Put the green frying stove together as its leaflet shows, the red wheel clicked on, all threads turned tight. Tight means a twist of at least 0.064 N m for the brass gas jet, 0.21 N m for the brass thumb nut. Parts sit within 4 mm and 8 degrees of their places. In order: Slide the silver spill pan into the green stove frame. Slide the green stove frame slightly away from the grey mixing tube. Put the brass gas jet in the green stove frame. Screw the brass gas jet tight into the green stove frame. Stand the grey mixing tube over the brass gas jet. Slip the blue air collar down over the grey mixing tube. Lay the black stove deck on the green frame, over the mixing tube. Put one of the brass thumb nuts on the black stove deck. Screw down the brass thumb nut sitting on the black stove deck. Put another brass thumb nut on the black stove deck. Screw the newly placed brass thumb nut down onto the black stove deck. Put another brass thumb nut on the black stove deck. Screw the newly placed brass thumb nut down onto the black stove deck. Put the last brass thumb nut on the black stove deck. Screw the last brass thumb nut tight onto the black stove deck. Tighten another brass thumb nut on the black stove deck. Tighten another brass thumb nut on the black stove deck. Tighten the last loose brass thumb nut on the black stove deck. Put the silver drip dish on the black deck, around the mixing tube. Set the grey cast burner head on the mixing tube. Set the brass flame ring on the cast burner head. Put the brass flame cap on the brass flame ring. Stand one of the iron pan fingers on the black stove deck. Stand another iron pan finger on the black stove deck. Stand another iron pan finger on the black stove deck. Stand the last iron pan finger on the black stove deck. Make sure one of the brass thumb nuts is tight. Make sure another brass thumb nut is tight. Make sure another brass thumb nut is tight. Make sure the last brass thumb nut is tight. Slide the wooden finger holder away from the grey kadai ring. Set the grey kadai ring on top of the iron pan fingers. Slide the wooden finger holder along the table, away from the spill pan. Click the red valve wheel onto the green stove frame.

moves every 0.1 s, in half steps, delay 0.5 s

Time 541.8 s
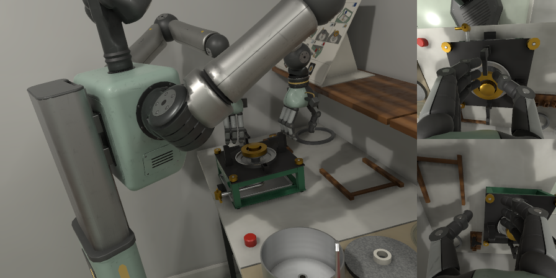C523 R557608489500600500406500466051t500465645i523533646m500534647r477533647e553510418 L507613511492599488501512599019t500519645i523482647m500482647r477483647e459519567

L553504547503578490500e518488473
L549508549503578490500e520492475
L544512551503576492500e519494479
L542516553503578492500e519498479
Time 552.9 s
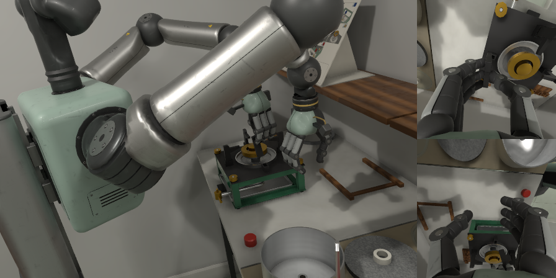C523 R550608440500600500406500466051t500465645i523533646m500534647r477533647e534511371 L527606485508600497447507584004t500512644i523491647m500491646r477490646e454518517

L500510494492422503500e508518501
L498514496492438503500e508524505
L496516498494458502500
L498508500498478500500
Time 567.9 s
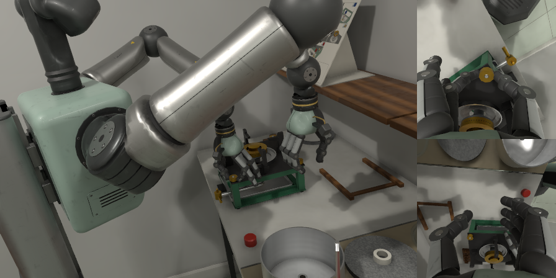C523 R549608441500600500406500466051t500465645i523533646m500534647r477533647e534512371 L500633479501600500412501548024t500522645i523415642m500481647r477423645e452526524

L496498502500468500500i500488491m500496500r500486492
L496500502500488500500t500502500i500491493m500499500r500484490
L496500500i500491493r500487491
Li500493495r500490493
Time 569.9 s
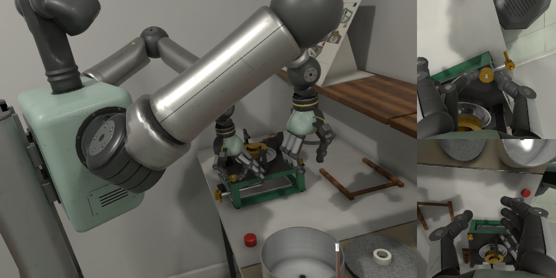C523 R549608441500600500406500466051t500465645i523533646m500534647r477533647e534511371 L500634479500600500404500528020t500520644i523403634m500482645r477408638e452527525

Li500507504r500503502
L498498500500504500500i500505503r500504502
L498498500500516500500
L500496500500524500500i500503501r500502501
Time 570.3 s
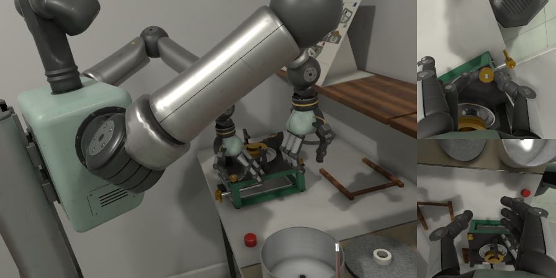C523 R549608441500600500406500466051t500465645i523533646m500534647r477533647e534511371 L500634479500600500406500535020t500520644i523411640m500482645r477411640e452527524

L500496498500518500500i500501500r500503501
hold
Li500502501r500503501
Li500503501r500504502
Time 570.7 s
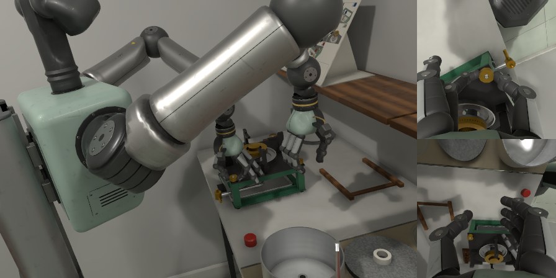C523 R549608441500600500406500466051t500465645i523533646m500534647r477533647e534511371 L500634479500600500407500536020t500520644i523417643m500482645r477413641e452527524

L498498500500504500500
L498498500500518498500
L498496498500530498500
L498496498500524500500
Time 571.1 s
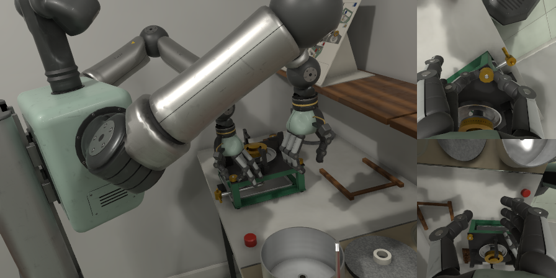C523 R549608441500600500406500466051t500465645i523533646m500534647r477533647e534511371 L500634479500600500411500546020t500520644i523420644m500482645r477419644e452526524

L500498500
hold
hold
L498500500500500500500
hold
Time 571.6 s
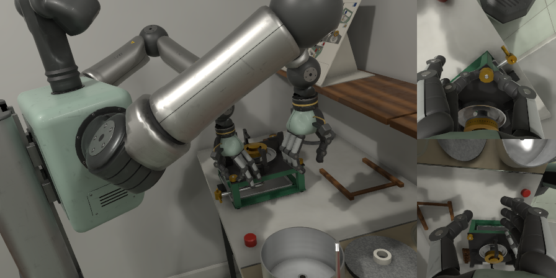C523 R549608441500600500406500466051t500465645i523533646m500534647r477533647e534511371 L500634479500600500418500558021t500520644i523422645m500482645r477422645e452525524

hold
L500498502
Lt500480492m500528487
L500498504t500491497m500512496
Lt500501500m500500501
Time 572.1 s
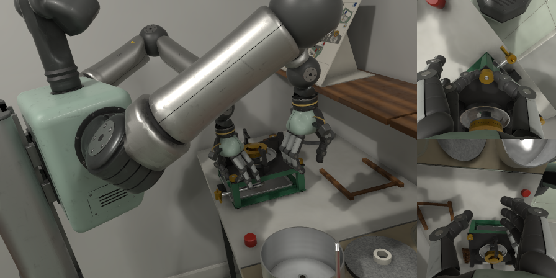C523 R549608441500600500406500466051t500465645i523533646m500534647r477533647e534511371 L499634478500600499420500559020t500520644i523422645m500483645r477422645e452526524

L502498504m500499500
hold
Lt500500499m500500499
L498498502502498498500t500501499m500499499
L498498502502466498500t500504500i500494497m500495500r500494497
L498498502500428500500t500505500i500485492m500493500r500486492
L496500500498438500500i500483491m500495501r500481488
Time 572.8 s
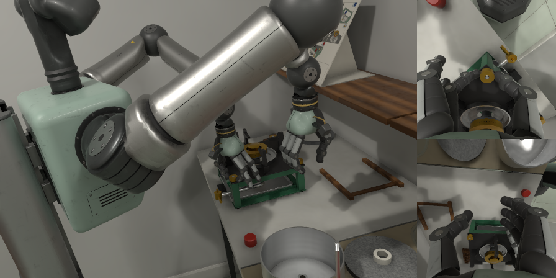C523 R549608441500600500406500466051t500465645i523533646m500534647r477533647e534511371 L500633479500600499420500560025t500523645i523422645m500481646r477422645e452525524

L496500500500472500500t500502501i500484490r500484489
Li500488491r500488491
Li500494495r500493494
Lt500499500i500495495r500495496
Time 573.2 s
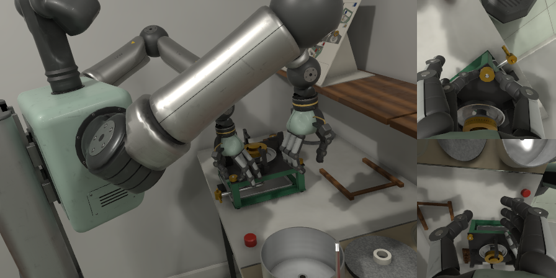C523 R549608441500600500406500466051t500465645i523533646m500534647r477533647e534511371 L500633479500600500407500536031t500526645i523417643m500477646r477417643e452528525

Lt500495499m500504500
Lt500492499m500508500
Lt500489500m500511500
hold
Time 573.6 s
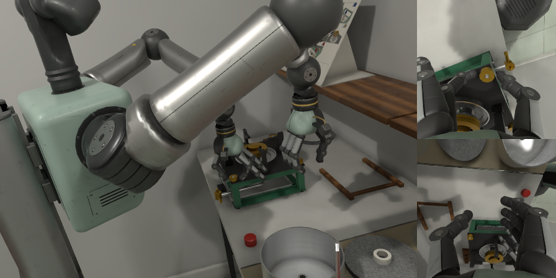C523 R549608441500600500406500466051t500465645i523533646m500534647r477533647e534511371 L500634479500600500403500525036t500528645i523401633m500474646r477400631e452529525

Lt500496499i500496497m500506498r500501501
Lt500487494i500499499m500519491r500505505
Lt500479489i500502502m500531482r500506505
Lt500478489i500507505m500532482r500506505
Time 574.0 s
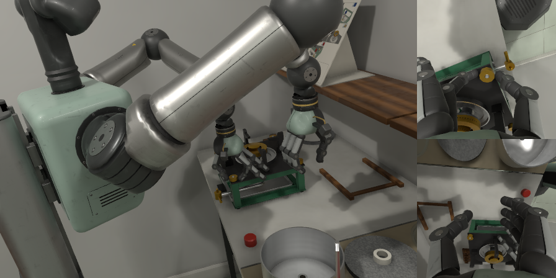C523 R549608441500600500406500466051t500465645i523533646m500534647r477533647e534511371 L500634479500600500403500525025t500523645i523402633m500480647r477397629e452529525

Lt500476489m500534482r500508506
Li500506505m500533483r500505504
Li500507504r500504502
Li500507504r500501501
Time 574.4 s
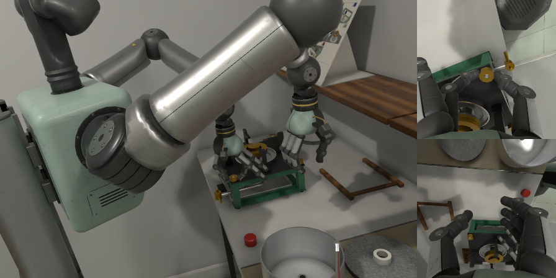C523 R549608441500600500406500466051t500465645i523533646m500534647r477533647e534511371 L500634479500600500403500525021t500521645i523401632m500482646r477401632e452529525

Li500507504
Li500507504r500504502
Li500507504r500502501
L498496500500500500500
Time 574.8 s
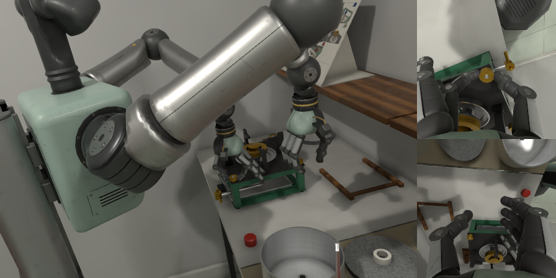C523 R549608441500600500406500466051t500465645i523533646m500534647r477533647e534511371 L500634479500600500403500525020t500520644i523408638m500482645r477410640e452529525

L498496500500508500500i500504502r500503502e500492496
L498498500500516500500
L498498500500514500500
L498496500i500502501r500501500
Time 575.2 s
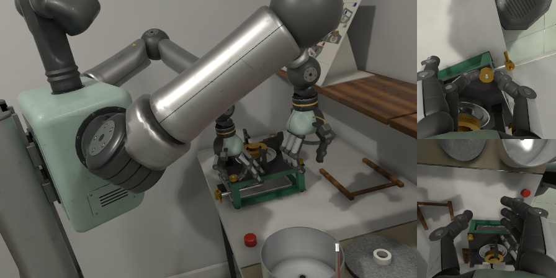C523 R549608441500600500406500466051t500465645i523533646m500534647r477533647e534511371 L500634479500600500403500525020t500520644i523417643m500482645r477414641e452529525

hold
hold
Lr500502501
Lr500504502
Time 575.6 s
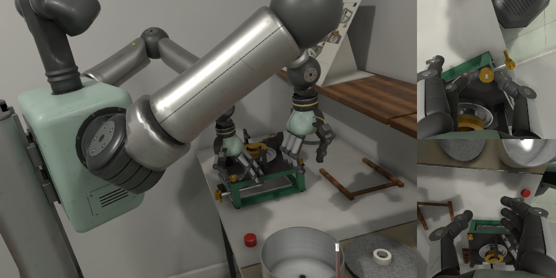C523 R549608441500600500406500466051t500465645i523533646m500534647r477533647e534511371 L500634479500600500406500533020t500520644i523421645m500482645r477416643e452528525

hold
L500496498
hold
hold
L498496500500518500500
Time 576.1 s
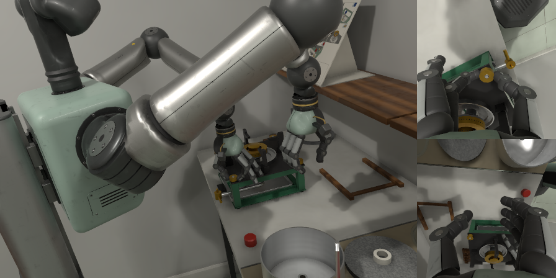C523 R549608441500600500406500466051t500465645i523533646m500534647r477533647e534511371 L500634479500600500406500533020t500520644i523422645m500482646r477417643e452527525

L498496500500532500500
L498496498500524498500
L498496498500510498500
hold
hold
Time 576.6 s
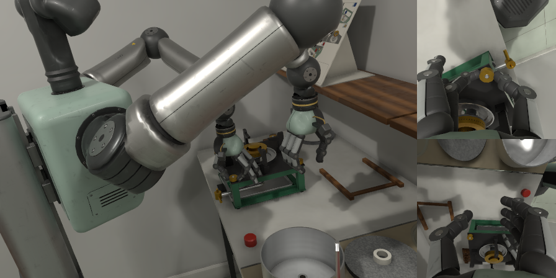C523 R549608441500600500406500466051t500465645i523533646m500534647r477533647e534511371 L500634479500600500407500538020t500520644i523422645m500483646r477420644e452527525

L498496500500512500500
L498496500500522502500
L498496500500516502500
L498496498500506500500
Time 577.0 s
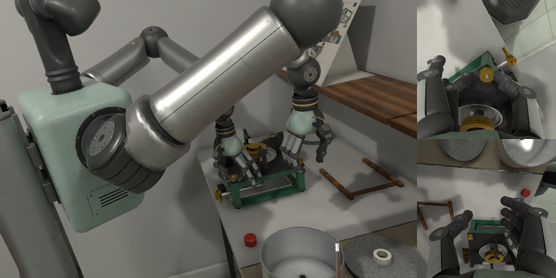C523 R549608441500600500406500466051t500465645i523533646m500534647r477533647e534511371 L500634479501600500412501548020t500520644i523422645m500483645r477420644e452527525

hold
hold
L498498498500508500500
L498498498500514500500
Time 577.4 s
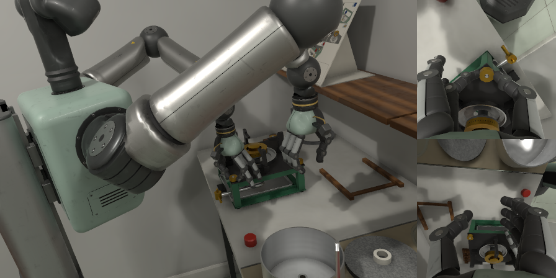C523 R549608441500600500406500466051t500465645i523533646m500534647r477533647e534511371 L500633479500600500417500555020t500520644i523422645m500482646r477420644e452526524

hold
L498498498500506500500
hold
hold
L498498498500510500500e502492496
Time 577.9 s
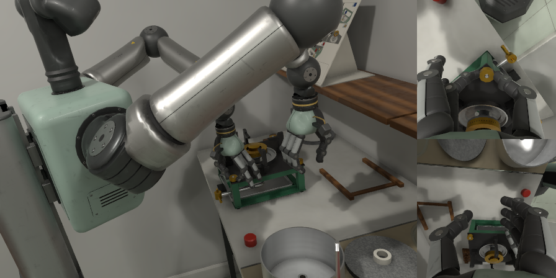C523 R549608441500600500406500466051t500465645i523533646m500534647r477533647e534511371 L500633479500600500419500558020t500520644i523422645m500482646r477420644e452526524

L498498498500516500500
hold
hold
L498498500500504500500
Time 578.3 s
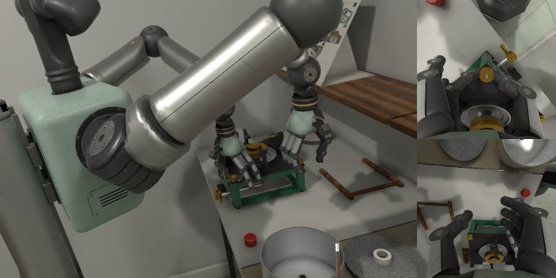C523 R549608441500600500406500466051t500465645i523533646m500534647r477533647e534511371 L500633479500600500420500560020t500520644i523422645m500482646r477420644e452526524

hold
hold
Lt500481493m500526489r500501500
Lt500494498m500509497
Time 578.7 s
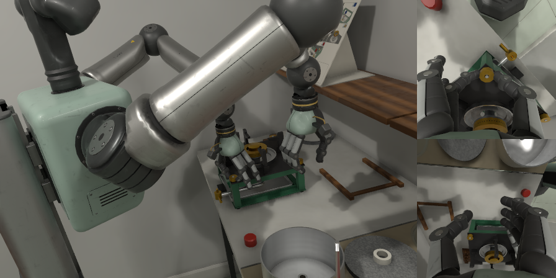C523 R549608441500600500406500466051t500465645i523533646m500534647r477533647e534511371 L500634479500600500424500565021t500521644i523422645m500482646r477420644e452525523

L498498498t500501500m500500501r500499500
L498494498m500499500r500499500
L498474500
L498454502t500500499m500500499
L498464500t500502499m500498499
Lt500506500i500488493m500493500r500489494
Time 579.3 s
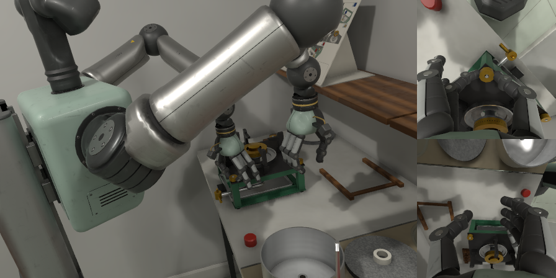C523 R549608441500600500406500466051t500465645i523533646m500534647r477533647e534511371 L500633479500600500424500565022t500521645i523422645m500482646r477421645e452525523

Li500486492m500493501r500484490
Lt500505501i500484491m500494501r500484489
Li500485490r500489491
Li500489491m500498500r500491493
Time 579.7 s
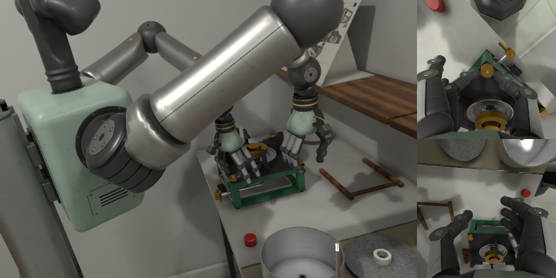C523 R549608441500600500406500466051t500465645i523533646m500534647r477533647e534511371 L500627479500600500425500566024t500522644i523422645m500481646r477420644e450521524

L496500500
Li500496496r500496497
L496500500r500499499
Li500496496
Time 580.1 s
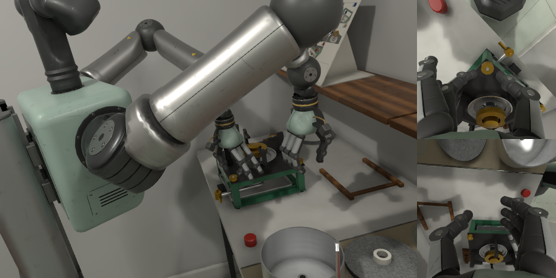C523 R549608441500600500406500466051t500465645i523533646m500534647r477533647e534511371 L500627479500600500425500566036t500528645i523407637m500474647r477405636e450521523

hold
Lr500498498
L489492515500512500500i500494494
L473478540500532498500
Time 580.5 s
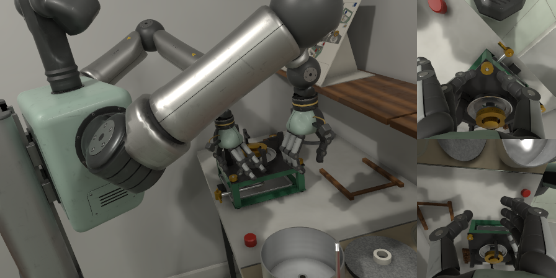C523 R549608441500600500406500466051t500465645i523533646m500534647r477533647e534511371 L500627479500600500425500566038t500529645i523402633m500473647r477398630e450521523

L458472567500550498500e438470538
L450476590500564500500i500496496e425468543
L453482601500572502500e423476543
L465486605500576502500i500496496e430484537
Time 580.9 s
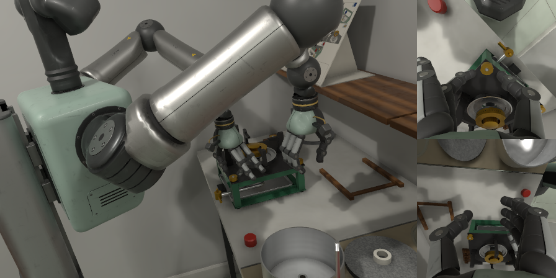C523 R549608441500600500406500466051t500465645i523533646m500534647r477533647e534511371 L500627479500600500426500567038t500529645i523402633m500473647r477399631e449521524

L479488608502580500500i500496496e440502536
L493492609502580500500i500496496e453524539
L499498606502580500500e466530532
L501506600502584500500e476534528
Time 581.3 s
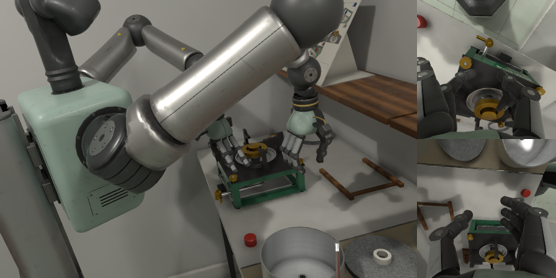C523 R549608441500600500406500466051t500465645i523533646m500534647r477533647e534511371 L491622495501600500458501591038t500529645i523401632m500473647r477399631e433514534

L501518576502574500500e493528517
L501532544502556500500i500496496e507528510
L501530518502534500500e511526507
L498516504502514500500e508516503
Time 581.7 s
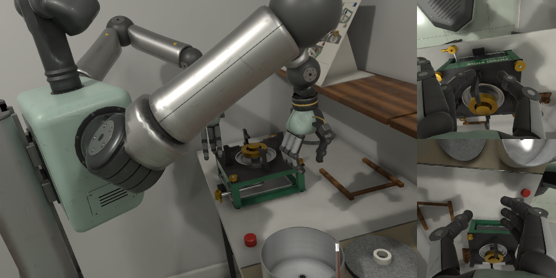C523 R549608441500600500406500466051t500465645i523533646m500534647r477533647e534511371 L487620519500600499517501599038t500529645i523402633m500473647r477399631e421517542

Le506506500
Li500496496
hold
hold
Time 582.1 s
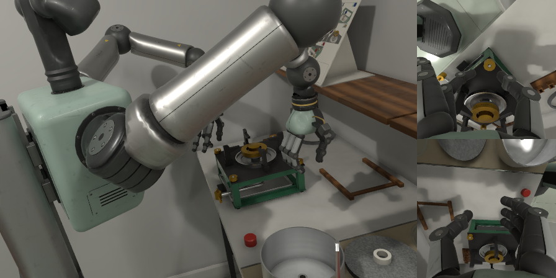C523 R549608441500600500406500466051t500465645i523533646m500534647r477533647e534511371 L487626534500600499561500579038t500529645i523402633m500473647r477399631e420524545

L500498498
L502498496i500496496
hold
hold
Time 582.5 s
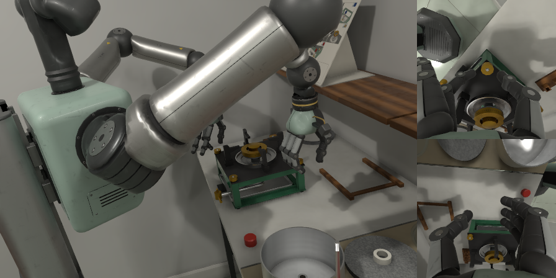C523 R549608441500600500406500466051t500465645i523533646m500534647r477533647e534511371 L487627534500600500564500577038t500529645i523402633m500473647r477399631e420524545

hold
L500512500500494500500i500496496
L500526500500486500500
L500530502500484500500
L500526500500486500500
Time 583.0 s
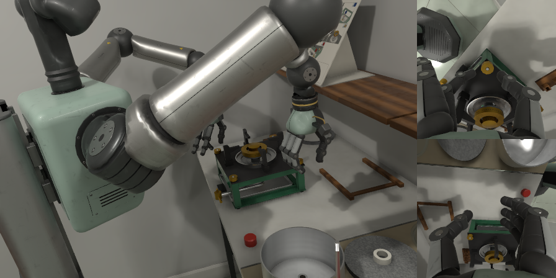C523 R549608441500600500406500466051t500465645i523533646m500534647r477533647e534511371 L488627534500600500564500577038t500529645i523402634m500473647r477399631e420524545

L500514498500492500500
Li500496497
hold
hold
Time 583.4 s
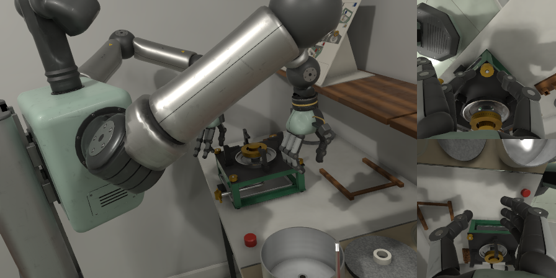C523 R549608441500600500406500466051t500465645i523533646m500534647r477533647e534511371 L488631534500600500557500582038t500529645i523403634m500473647r477399631e421527546

L498498500t500496500i500496496m500503500r500498498
Lt500493500m500507500
Lt500490500m500510500
Lt500488500m500512500r500498498
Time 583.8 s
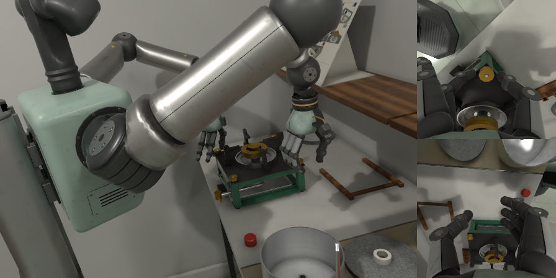C523 R549608441500600500406500466051t500465645i523533646m500534647r477533647e534511371 L488633534500600500554500584038t500529645i523402633m500473647r477399631e422528546

Lt500497499m500504499
Lt500491496i500498498m500514494r500501500
L498500498t500483492i500501500m500527486r500503502
Lt500477489i500504503m500534482r500505504
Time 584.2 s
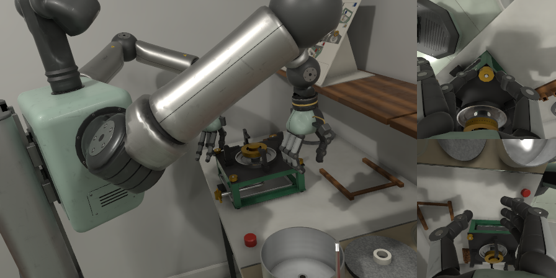C523 R549608441500600500406500466051t500465645i523533646m500534647r477533647e534511371 L488633534500600500554500584028t500524645i523401633m500478647r477399631e422528546

Li500505504r500505504
Lt500477490i500504503m500534483r500504503
L498498498500510498500r500503502e502508502
L498498498500518498500i500502501e498516506
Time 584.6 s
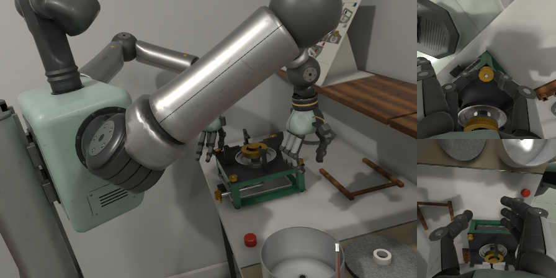C523 R549608441500600500406500466051t500465645i523533646m500534647r477533647e534511371 L488634534500600500554500584021t500520644i523403634m500481646r477403634e422529546

L498498498500512500500
Lr500502501
Li500503502r500503502
Li500505503r500503502
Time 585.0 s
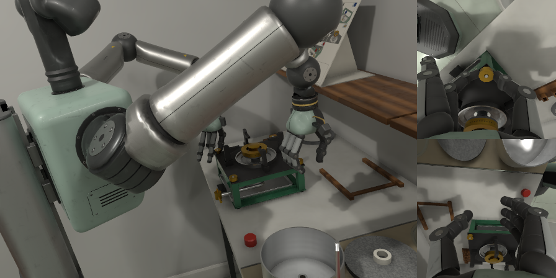C523 R549608441500600500406500466051t500465645i523533646m500534647r477533647e534511371 L488634534500600500557500582020t500520644i523409639m500482646r477409639e422529546

L498498498500504500500r500504502
L498498498502514500500i500502501r500502501
L498498498502522500500i500501501
L498496498500518500500i500501501r500502501
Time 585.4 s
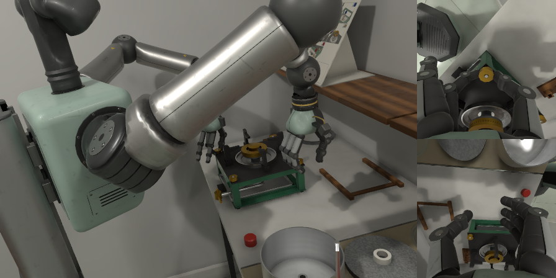C523 R549608441500600500406500466051t500465645i523533646m500534647r477533647e534511371 L488634534500600500560500580020t500520644i523411640m500482646r477412640e421530547

hold
Li500497498
hold
Lr500502501
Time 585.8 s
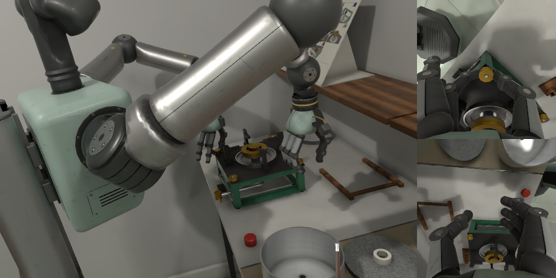C523 R549608441500600500406500466051t500465645i523533646m500534647r477533647e534511371 L488634534500600500567500574021t500520644i523415642m500481646r477415642e422530547

hold
Li500501500
L496496498
hold
